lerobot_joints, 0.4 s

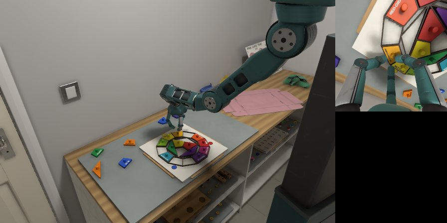R joints -20 33 53 -40 -84 -91, 557 104 77, 0 1 -100, -42 91 1, 23, tips 0 -20 152, 17 10 152, -17 10 152. Torso joints 812. Base. Camera -357 595 785, 78 -37 -51, -45 -89 -4
{"j1.pos": -20.3, "j2.pos": 33.4, "j3.pos": 52.9, "j4.pos": -39.6, "j5.pos": -83.9, "j6.pos": -90.6, "grip.pos": 15, "thumb_x.pos": 0.0, "thumb_y.pos": -19.7, "thumb_z.pos": 152.2, "index_x.pos": 16.8, "index_y.pos": 9.7, "index_z.pos": 152.5, "middle_x.pos": -17.0, "middle_y.pos": 9.8, "middle_z.pos": 152.4, "t1.pos": 812.0, "forward.pos": 0.0, "left.pos": 0.0, "turn_left.pos": 0.0}

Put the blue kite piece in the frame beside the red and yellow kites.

{"j1.pos": -18.5, "j2.pos": 40.1, "j3.pos": 58.8, "j4.pos": -39.3, "j5.pos": -86.2, "j6.pos": -103.6, "grip.pos": 16, "thumb_x.pos": 0.0, "thumb_y.pos": -19.9, "thumb_z.pos": 152.2, "index_x.pos": 17.1, "index_y.pos": 9.5, "index_z.pos": 152.4, "middle_x.pos": -17.1, "middle_y.pos": 10.0, "middle_z.pos": 152.3, "t1.pos": 812.0, "forward.pos": 0.0, "left.pos": 0.0, "turn_left.pos": 0.0}
